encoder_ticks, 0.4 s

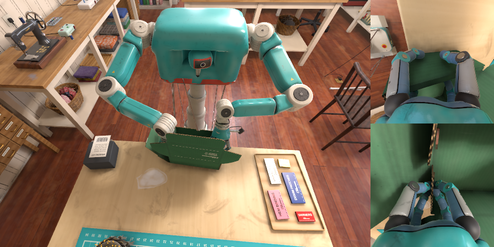R joints 67 31 -68 86 74 -87 21, 474 -107 952, 0 1 -100, 71 71 0, 0, tips 0 -7 122, 7 0 123, 0 6 122, -9 0 122. L joints 61 38 -74 113 -135 85 133, 438 122 940, 38 1 -92, 64 72 27, 45, tips 0 29 123, 29 0 123, 0 -30 124, -29 0 123. Torso joints 548. Base. Camera 831 6 1683, -58 -6 -81, -8 100 -2
2815,2403,1273,3024,2886,1055,2282,0,0,-7,122,7,0,123,0,6,122,-9,0,122,2739,2485,1202,3333,507,3020,3556,45,0,29,123,29,0,123,0,-30,124,-29,0,123,548,0,0,2048

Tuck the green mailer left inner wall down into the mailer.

2815,2399,1270,3014,2886,1054,2277,0,0,20,99,-32,0,81,0,-30,84,30,0,83,2709,2480,1146,3363,280,3017,3629,43,0,29,123,28,0,123,0,-27,122,-29,0,123,547,0,0,2048
